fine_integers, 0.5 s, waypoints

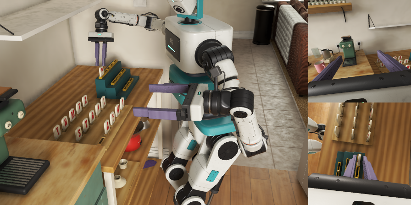R 423 -396 188, 17 34 -93, 90 -45 0, 24. L 363 452 366, 85 -52 -7, -52 -85 5, 128. Base. Camera 529 1238 760, -21 -87 -45, -97 25 -3
42326,-39581,18814,-24629,-15237,-4803,2379,36309,45231,36583,19793,-5023,18189,12800,0,0,0

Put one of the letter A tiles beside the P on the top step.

45528,-36184,21843,-24627,-15241,-4780,2379,36321,45232,36575,19793,-5023,18187,12800,-1,2,1
